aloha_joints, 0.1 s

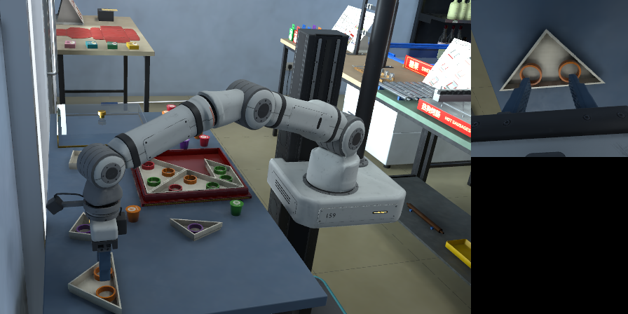R joints 63 64 42 0 75 24, 393 -663 838, 0 0 -100, -100 -5 0, 56. Torso joints 415. Base. Camera 1274 -683 1478, -87 27 -40, 26 96 9
[1.106, 1.121, 0.724, -0.001, 1.301, 0.420, 0.51, 0.415, 0.000, 0.000, 0.000]

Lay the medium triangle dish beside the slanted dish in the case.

[1.107, 1.130, 0.744, -0.001, 1.272, 0.418, 0.51, 0.415, 0.000, 0.000, 0.000]
